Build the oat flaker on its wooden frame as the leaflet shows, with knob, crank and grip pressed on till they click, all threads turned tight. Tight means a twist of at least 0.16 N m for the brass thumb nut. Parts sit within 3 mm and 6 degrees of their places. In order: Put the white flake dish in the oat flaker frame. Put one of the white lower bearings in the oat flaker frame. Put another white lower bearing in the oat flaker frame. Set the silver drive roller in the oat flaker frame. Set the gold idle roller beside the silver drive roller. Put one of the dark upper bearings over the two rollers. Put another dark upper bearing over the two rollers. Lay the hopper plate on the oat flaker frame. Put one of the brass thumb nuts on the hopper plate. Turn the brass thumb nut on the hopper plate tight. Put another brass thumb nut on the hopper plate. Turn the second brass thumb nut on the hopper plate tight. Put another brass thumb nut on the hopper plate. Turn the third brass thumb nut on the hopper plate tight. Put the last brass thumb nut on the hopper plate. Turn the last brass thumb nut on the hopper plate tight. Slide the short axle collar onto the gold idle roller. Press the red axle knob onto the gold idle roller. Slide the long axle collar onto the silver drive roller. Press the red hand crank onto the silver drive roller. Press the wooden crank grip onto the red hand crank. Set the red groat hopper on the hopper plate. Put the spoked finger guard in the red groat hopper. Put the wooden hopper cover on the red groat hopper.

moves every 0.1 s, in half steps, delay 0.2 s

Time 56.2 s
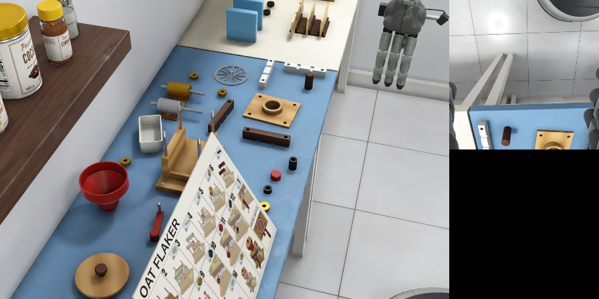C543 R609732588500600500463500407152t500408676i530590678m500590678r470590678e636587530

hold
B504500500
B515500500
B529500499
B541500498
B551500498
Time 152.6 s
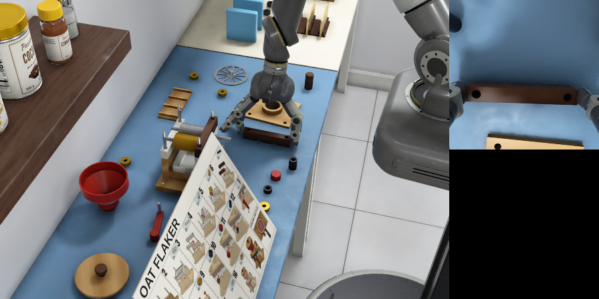C543 R525769560491597477405499531121t500425676i530608671m500569678r470607670e555609554

Ri500499500
R498498501i500498501
R498478501i500495503r500499500
R500454500500502500500e507464467
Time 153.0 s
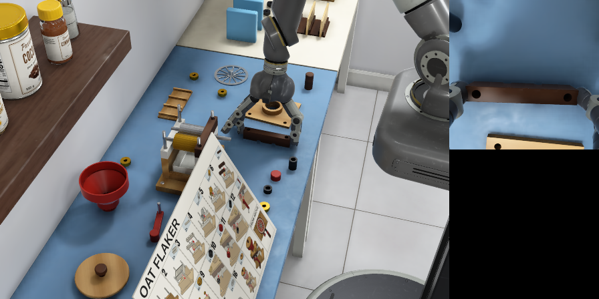C543 R525769560491597477405498531121t500425676i530605672m500570678r470600675e555608554

R493434497501516497500m500466500r500499500
R480426491502534496500r500497501
R460424485501544494500
R441426478500548493500m500466499r500497501
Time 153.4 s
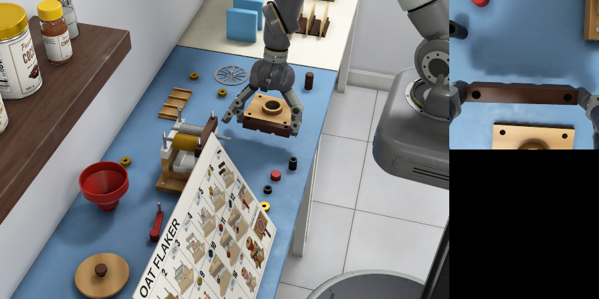C543 R523756559489597480410499543122t500425676i530601674m500570678r470598675e557598543

R430426476500550493500
R426428474501552494500
R428428473501552497500
R431428473500552500500
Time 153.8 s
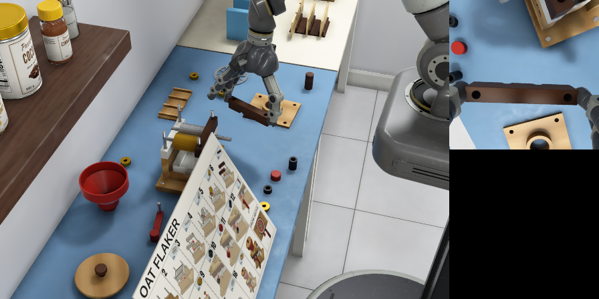C543 R508739554487598485433502574122t500425676i530601674m500569678r470595676e556590524

R426436469502556499500
R420446464502558499500
R410466460503560501500
R408484457504560502500
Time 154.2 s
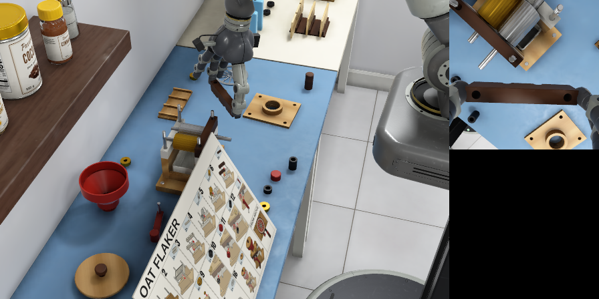C543 R492725548483598492470502595122t500425676i530601674m500569678r470595676e556586509

R410500456503560505500
R414508455504556507500
R432510465504544507500
R454510477504530507500
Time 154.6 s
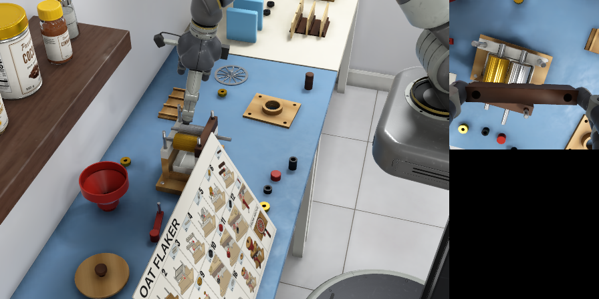C543 R472724538479598503515500599122t500425676i530600674m500569678r470595676e548592493

R477506491503516505500
hold
hold
hold
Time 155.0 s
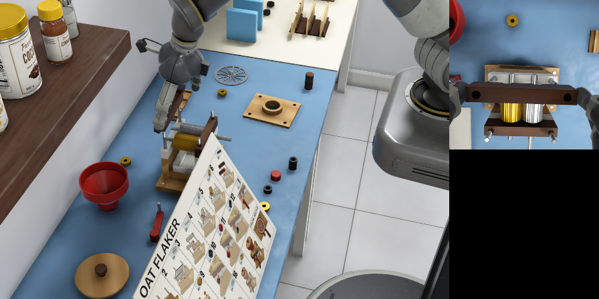C543 R466725535478597508529498596122t500425676i530600674m500569678r470595676e544595487

R501512502501500502500
R502522503
R502522503
R501514502
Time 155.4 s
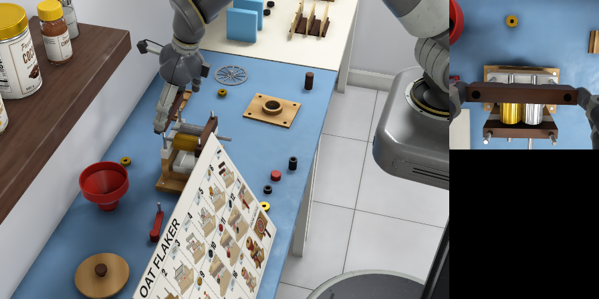C543 R466728536477597509529498596122t500425676i530600674m500569678r470595676e543596487

R500506500
R500502500
hold
hold
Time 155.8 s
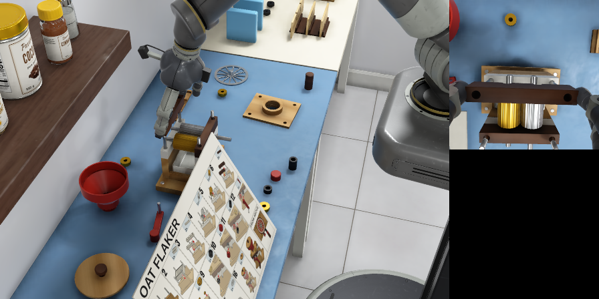C543 R466730536477597509529498596122t500425676i530600674m500569678r470595676e542597488

R500508500
R500518500
R500520500
R500516500
hold
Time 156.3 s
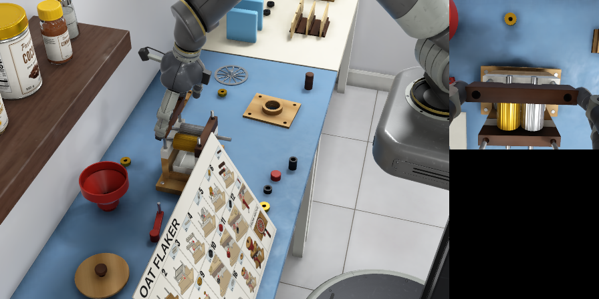C543 R466733536477597509529498596122t500425676i530600674m500569678r470595676e541598489

R500502500
hold
hold
R500508500
R500518500
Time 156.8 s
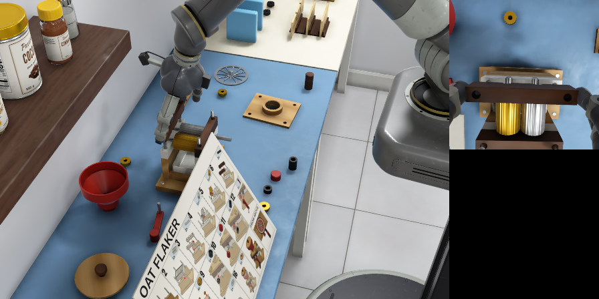C543 R466734536477597509529498596122t500425676i530600674m500569678r470595676e540599489

R501524502
R501522502
R502522499
R500518500
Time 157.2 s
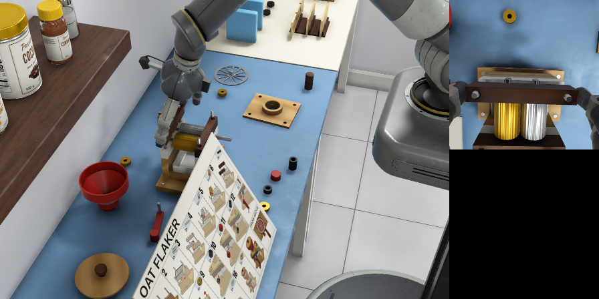C543 R466738536477597509529498596122t500425676i530600674m500569678r470595676e538601490

R500510500
hold
R502500499
hold
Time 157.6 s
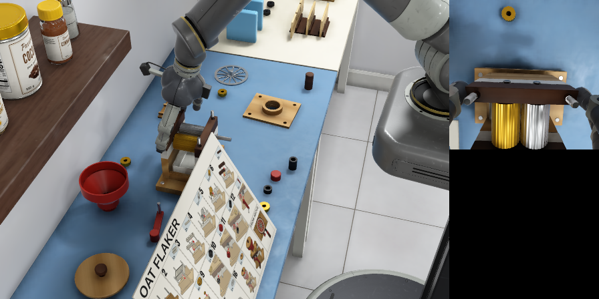C543 R466741536477597509529498596122t500425676i530600674m500569678r470595676e537602491

Rt500518502m500475501
Rt500506501m500492501
Rt500499500m500501500
Rt500498500m500502500
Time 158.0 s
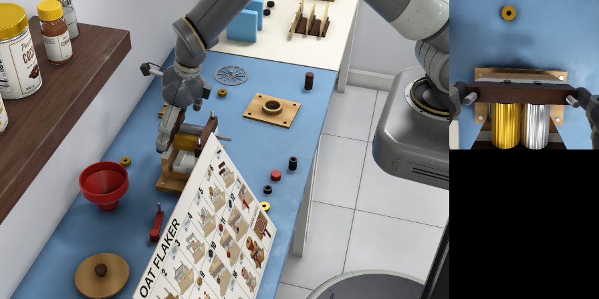C543 R466742536477597509529498596123t500424676i530600674m500570678r470595676e537602491

Rt500497500m500502500
Rt500496500m500503500
Rt500494501i500512493m500508500r500514492
Rt500496500i500514491r500520489
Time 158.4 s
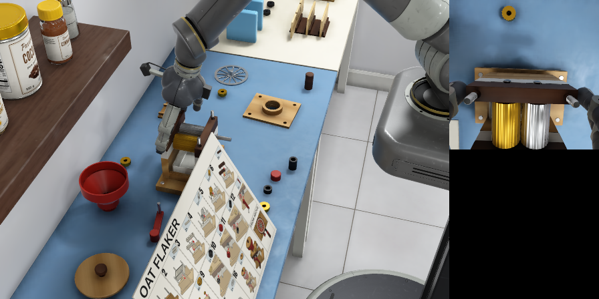C543 R466741536477597509529498596129t500421676i530600674m500573678r470595676e537602491

Rt500499500i500512492r500520488
Ri500509493r500516489
Ri500510492r500511492
Ri500509492r500507494
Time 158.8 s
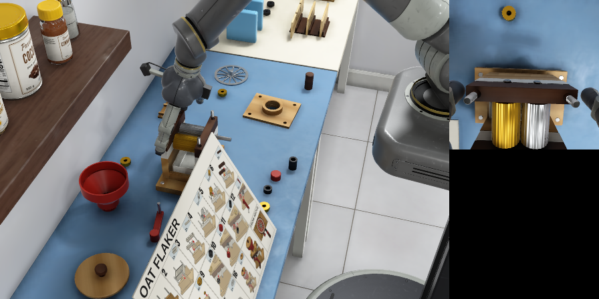C543 R466741536477597509529498596139t500417676i530615665m500580678r470617663e537602491

hold
Ri500503497r500503497
Ri500502498
R500498500
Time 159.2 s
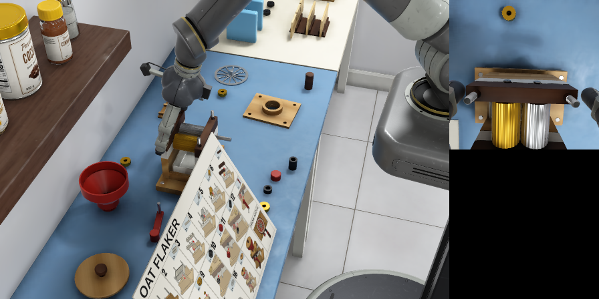C543 R466741536477597509529498596139t500418676i530624658m500580678r470621660e537602491

R500482500
R500464500
R500450500
R501446502
R500454500
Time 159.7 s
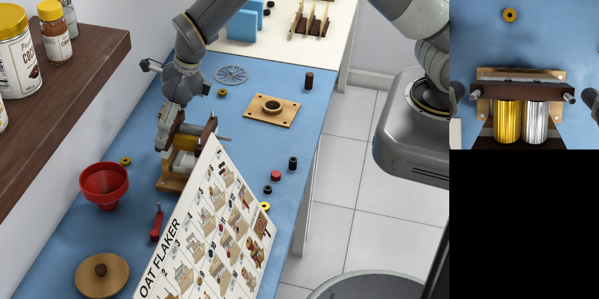C543 R466736536476597509529498596139t500418676i530624657m500580678r470622659e540599489

R500468500
R498482501
hold
hold
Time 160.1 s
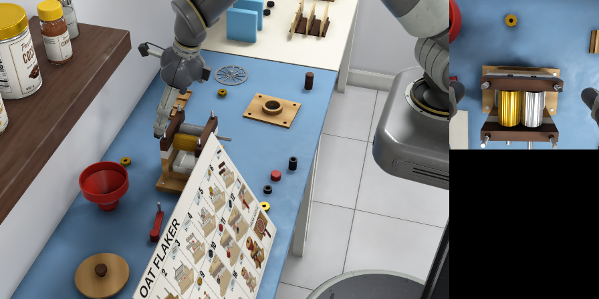C543 R466727536476597509529498596139t500418676i530624657m500580678r470622659e544595488

hold
hold
Rt500498500i500496504m500502500r500499501
Rt500495501i500485512m500505500r500491507
Rt500492500i500474517m500507500r500481513
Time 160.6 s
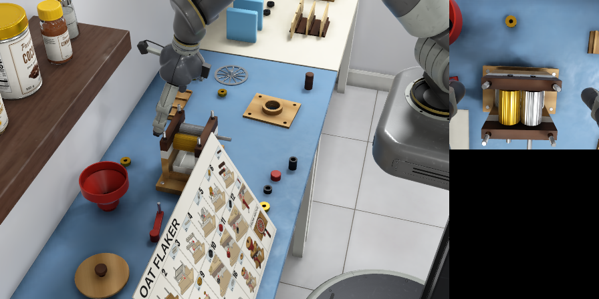C543 R466727536477597509529498596140t500417676i530624657m500581678r470622660e544596488

Rt500495501i500473516m500506500r500473516
Rt500495500i500480511m500505500r500477512
Ri500489505
Ri500495502
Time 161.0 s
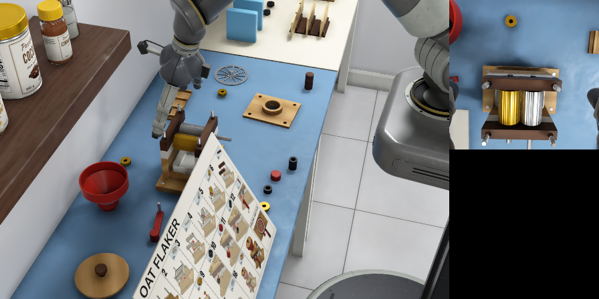C543 R466727536477597509529498596152t500409676i530596676m500589678r470596676e544596488

hold
R504500502t500504500i500496500m500496500r500495500
R518498517497502499500t500512500i500488500m500488500r500488500
R533498533495502496500i500488500m500488500r500489500
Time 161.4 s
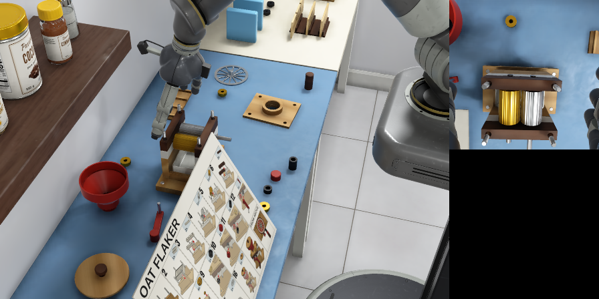C543 R466727536477597509529498596152t500409676i530589678m500589678r470589678e544595488

R551496553494502494500t500509499i500489499m500489499r500489499
R564496563494502494500t500507499i500489499m500489499r500489499
R570498569493502493500t500507500i500488500m500489500r500489500
R571498571493504493500t500507499i500487500m500488500r500488500
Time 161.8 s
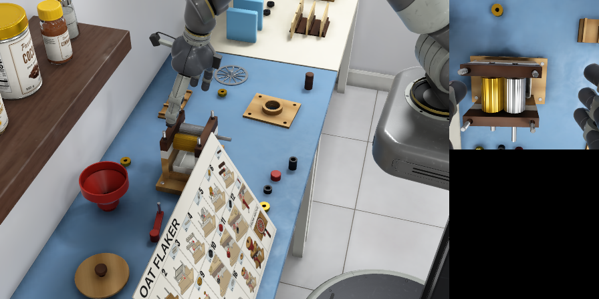C543 R476726546480598506531501595128t500421676i530573678m500573678r470573678e547592496

R571500571494504494500t500507499i500487500m500487500r500487500e513494542
R572504568494502494500t500508499i500488500m500488500r500488500e511496543
R573512565494502494500t500509500i500488500m500488500r500488500e505500544
R572524563498502494500t500510500i500494500m500495500r500495500
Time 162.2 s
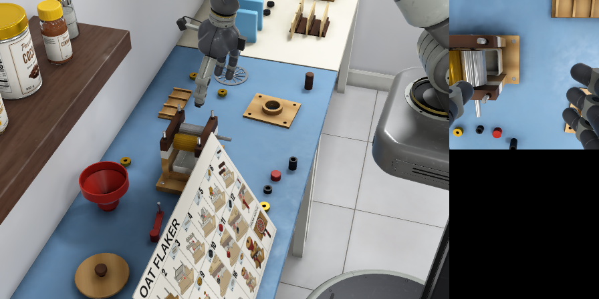C543 R492727561484599501533504594105t500430676i530557678m500558678r470558678e550591506

R569538560500502493500t500511500i500495500m500495500r500495500
R568546554501504490500t500511500m500496500r500496500
R567552552501504490500t500511500
R565556549504502491500t500503500i500497500m500497500r500497500
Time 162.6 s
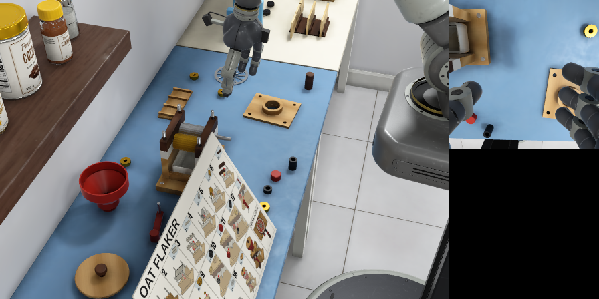C543 R508734575490599500535504594086t500441676i530550678m500550678r470551678e548594515

R563558547504502491500t500502500i500499500m500499500r500499500
R564558544504504491500t500503500i500498500m500498500r500498500
R560558542504504491500t500510500i500495500m500495500r500495500
R551558536503502493500t500502500i500499500m500499500r500499500
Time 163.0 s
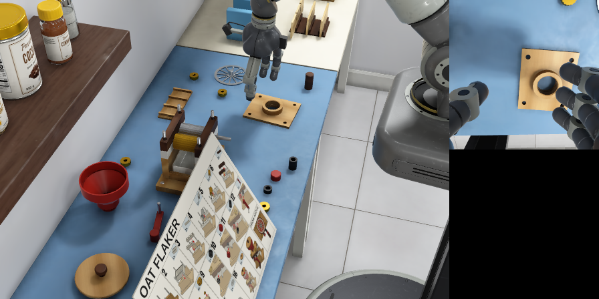C543 R522747585497600502537500593079t500446676i530548678m500548678r470548678e543601525

R531550523502502496500t500501500i500502500m500502500r500502500
R516538511502502496500i500503500m500503500r500503500
R507520503
hold
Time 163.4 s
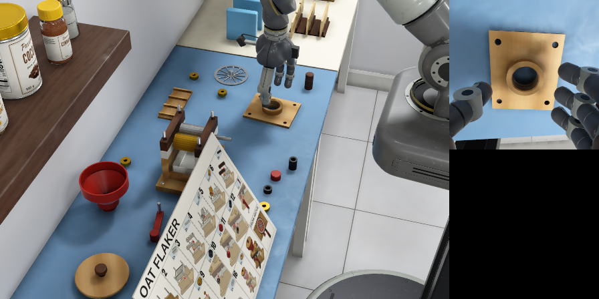C543 R530758591501600503538497592075t500450676i530548678m500548678r470548678e540608533

hold
hold
hold
R498518501
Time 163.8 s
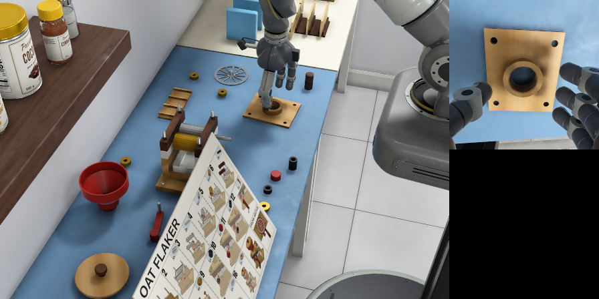C543 R531759591501600503538497592075t500450676i530548678m500548678r470548678e540608533

R500534500
R501536502
R500528500
R500522500
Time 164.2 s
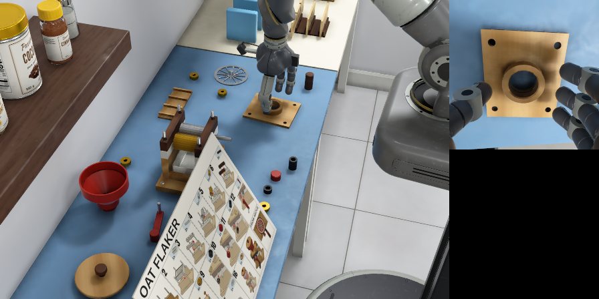C543 R530765591502600503538497592075t500450676i530548678m500548678r470548678e538612536

R500518500
R500512500
hold
hold
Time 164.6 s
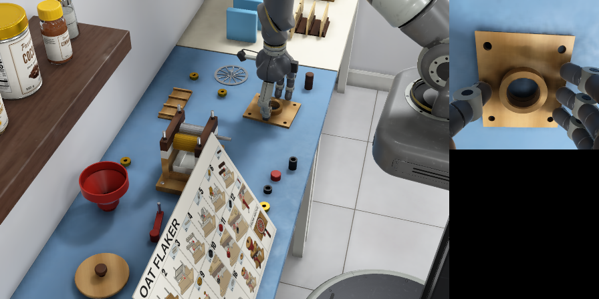C543 R530769591501600503538497592075t500450676i530548678m500548678r470548678e537615539

hold
Rt500505500i500495500m500495500r500495500
hold
Rt500505500i500495500m500495500r500495500
Rt500505500i500495500m500495500r500495500
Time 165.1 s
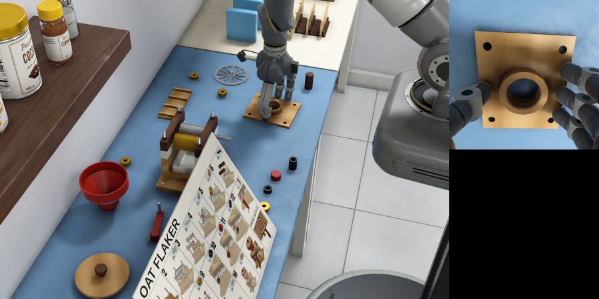C543 R530769591501600503539497592072t500451676i530546678m500546678r470546678e537615539

Rt500505500i500495500m500495500r500495500
Rt500505500i500495500m500495500r500495500
Rt500505500i500495500m500495500r500495500
Rt500505500i500495500m500495500r500495500
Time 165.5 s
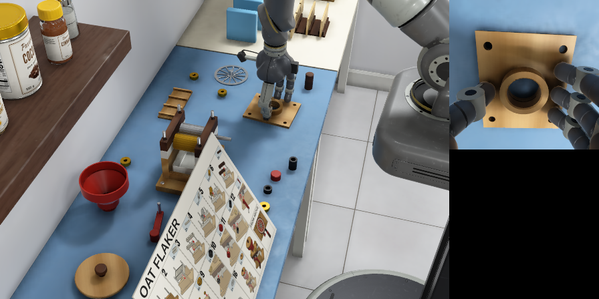C543 R530769591501600503539497592062t500455676i530541678m500540678r470541678e537614539

Rt500505500i500495500m500495500r500495500
Rt500505500i500495500m500501500r500495500
Rt500505500i500495500m500501500r500495500
Rt500501500i500495500r500495500
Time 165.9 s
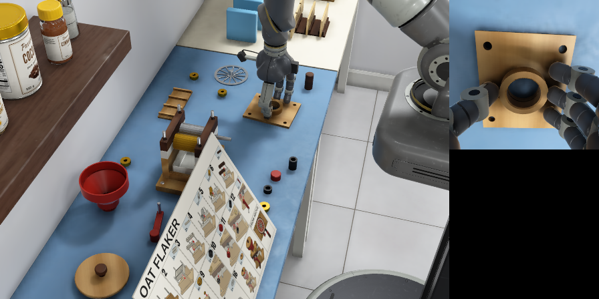C543 R531768591501600503539497592054t500459676i530535678m500537678r470535678e537614539

Rt500499500i500495500r500495500
Ri500495500r500495500
Ri500495500r500495500
Ri500495500r500495500
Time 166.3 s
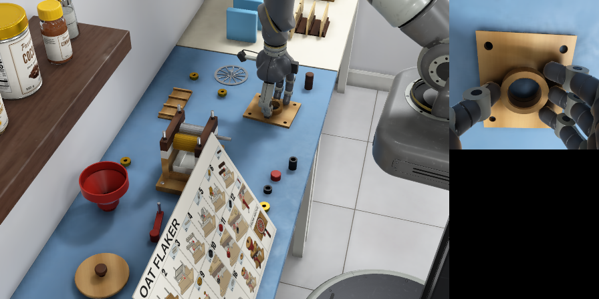C543 R530768591501600503538497592055t500460676i530529678m500538678r470529678e537614539

Ri500495500r500495500
Ri500495500r500495500
Ri500495500r500495500
Ri500495500r500500499
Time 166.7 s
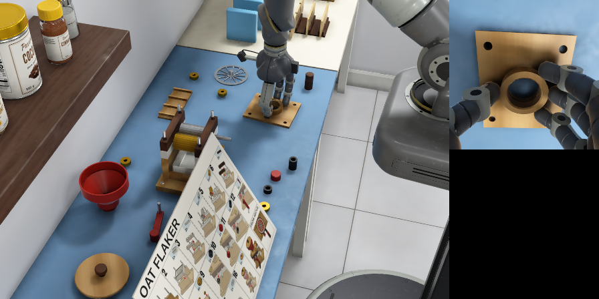C543 R531768591501600503539497592055t500460676i530523678m500538678r470523678e537614539

Ri500495500r500501500
Ri500494500
Ri500494499
Ri500493499
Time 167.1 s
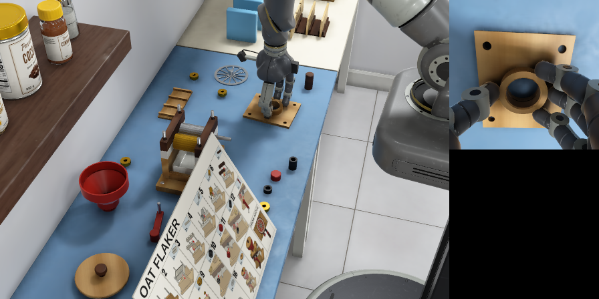C543 R531768591501600503539497592056t500459676i530520679m500538678r470523678e537614539

Rt500505499i500496498m500497499r500497499
Rt500515497i500492497m500492499r500492498
Rt500524494i500488495m500488498r500488496
Rt500526492i500486494m500488497r500487495
Rt500526492i500485494m500487497r500487495
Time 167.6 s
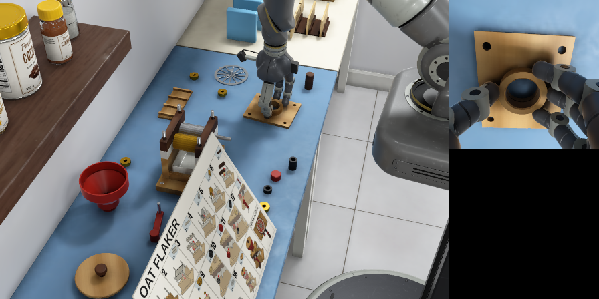C543 R530769591501600503538497592052t500461676i530518679m500536678r470521678e537615539

Rr500487496
Ri500485495
hold
hold
Rt500520495i500488496m500490498r500490497
Rt500518495i500489496m500491498r500492497
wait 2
R500476500500498500500
R497450499500494500500t500521495i500488496m500489498r500490497
R486434490498478501500t500523493i500487495m500488497r500489496
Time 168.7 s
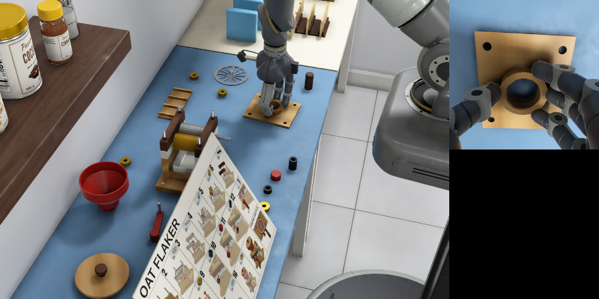C543 R531768591501600503538497592051t500462675i530517678m500535678r470520678e538613538

R476430477497460499500t500526493i500485495m500487497r500488496
R459432462496450500500
R445434447494448502500
R439434442495448503500
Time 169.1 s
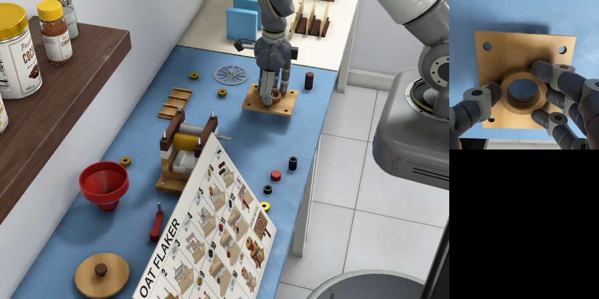C543 R527754588500600502518498598050t500462675i530517679m500535678r470520678e543602530

R437434443495448503500
R440434443497448502500
R439434442497450502500
R440438439498450504500
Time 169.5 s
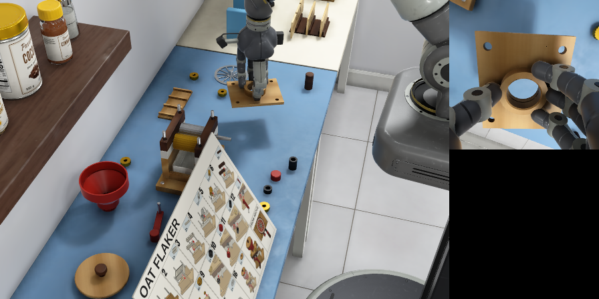C543 R513739575498600499478501597050t500462676i530517679m500535678r470520678e550593521

R437444436498448504500
R434456431501448502500
R429468427503448501500
R428480420504448500500
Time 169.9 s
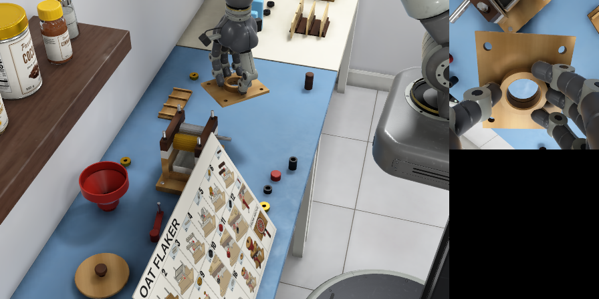C543 R500726561496600497442500581050t500462676i530517679m500535678r470520678e555588514

R430488421506448501500e483506466
R433500422506450501500
R439508427506454501500
R455514441503464501500
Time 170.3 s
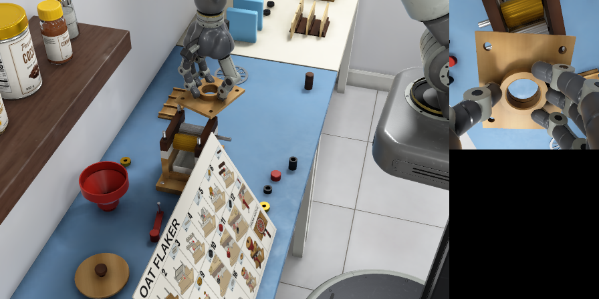C543 R484722544497600499414497552050t500462676i530517679m500535678r470520678e551589507

R470512460501476502500
R488508481500488500500
R497502495
hold
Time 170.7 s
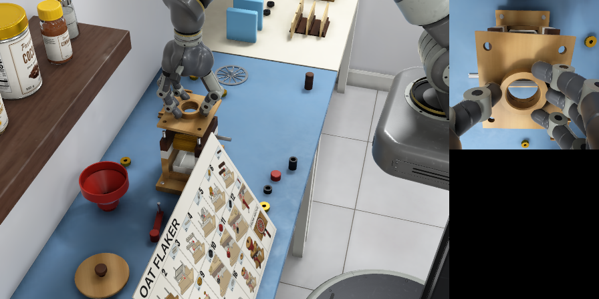C543 R475725532497600501404497529050t500462676i530517679m500535678r470520678e548592504

hold
R503510501
R502520499498498501500
R500520500
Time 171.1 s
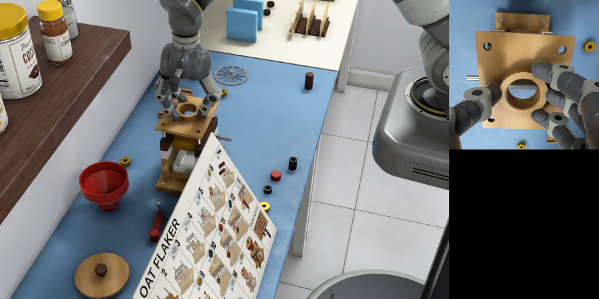C543 R475725532497600501404497529050t500462676i530517679m500535678r470520678e547592504

R501514502
R501508502
R500502500
hold
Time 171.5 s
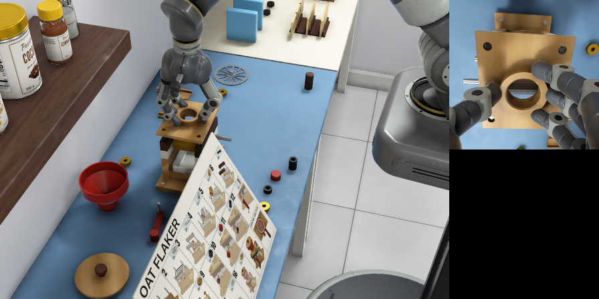C543 R475729532497600500404497528050t500462676i530517679m500535678r470520678e546594505

hold
R500508500
R500518500
R500520500
